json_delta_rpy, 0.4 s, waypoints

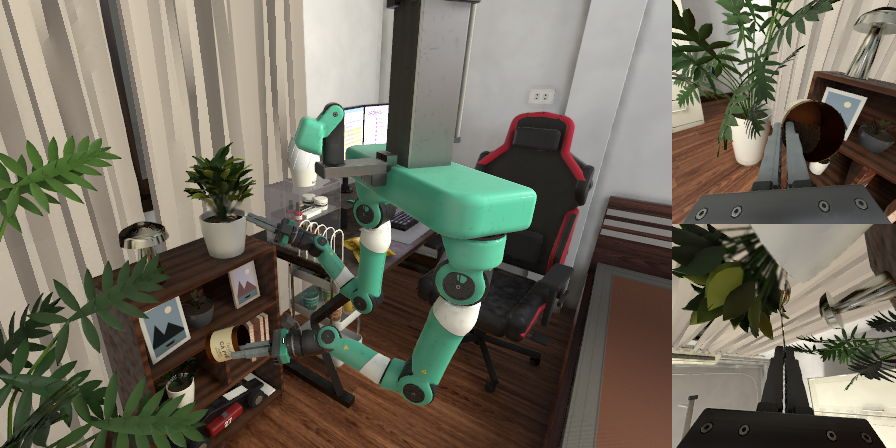R 327 -426 943, 86 -21 46, 49 53 -69, 2. L 429 -94 701, 93 -32 -16, -27 -93 25, 5. Base. Camera 456 708 1368, -32 -87 -37, -94 35 1

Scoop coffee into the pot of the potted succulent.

{"right": {"position": {"x": -34.1, "y": 23.2, "z": 10.0}, "rotation": {"roll": -8.3, "pitch": 7.9, "yaw": 11.1}, "grip": 0.00}, "left": {"position": {"x": 0.2, "y": -0.2, "z": -0.6}, "rotation": {"roll": -0.1, "pitch": -0.1, "yaw": 0.0}, "grip": 0.05}, "base": {"forward": -0.3, "left": 0.2, "turn_left": 0.1}}
